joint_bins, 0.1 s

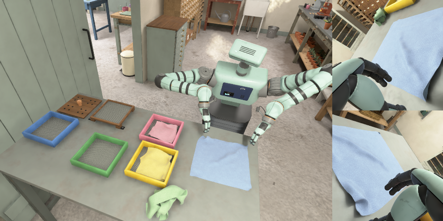R joints 86 74 -52 135 93 -90 87, 484 -137 88, 0 0 -100, 92 40 0, 57, tips 13 4 104, 18 74 105, 4 74 105. L joints 161 66 -144 134 71 -35 96, 483 138 87, 0 0 -100, -92 40 0, 46, tips 13 -10 104, 18 -69 105, 4 -69 106. Torso joints 114. Base. Camera 1331 -117 858, -74 -23 -63, -33 94 4

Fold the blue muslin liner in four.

130 122 125 118 126 125 130 151 128 132 128 128 126 128 128 127 128 120 128 135 120 131 121 131 151 128 128 128 128 128 128 128 128 128 128 128 128 128
